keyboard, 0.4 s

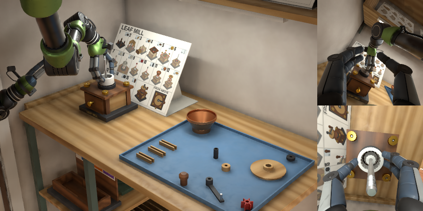R -226 732 1785, 24 96 -18, -54 -2 -84, 52, tips 0 -34 145, 12 34 146, -12 35 146. L -421 633 1670, 56 -36 75, 60 -45 -67, 30, tips 0 24 145, 12 -23 146, -12 -23 146. Base. Camera 880, -1 44 90, 100 3 0

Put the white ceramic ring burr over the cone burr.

R> a1 f3 w1 x15 L> x1
